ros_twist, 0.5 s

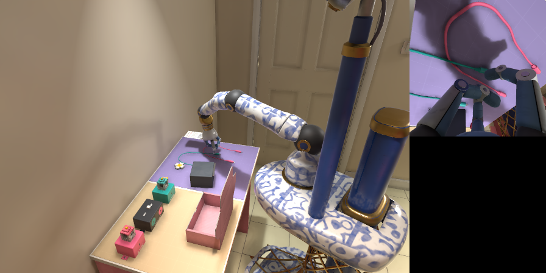R 625 -95 30, -15 -8 -98, -89 -43 17, 31, tips 0 28 103, 18 11 133, -18 11 133. Base. Camera -244 846 892, 61 -61 -51, -73 -69 -4

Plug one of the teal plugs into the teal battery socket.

twist: {linear: {x: 0.011, y: 0.002, z: -0.049}, angular: {x: 0.00, y: 0.00, z: 0.00}}
gripper: {position: 0.032}
thumb: {thumb_x: 0.000, thumb_y: 0.000, thumb_z: 0.000}
index: {index_x: 0.000, index_y: 0.000, index_z: 0.000}
middle: {middle_x: 0.000, middle_y: 0.000, middle_z: 0.000}
cmd_vel: {linear: {x: 0.000, y: 0.000}, angular: {z: 0.000}}
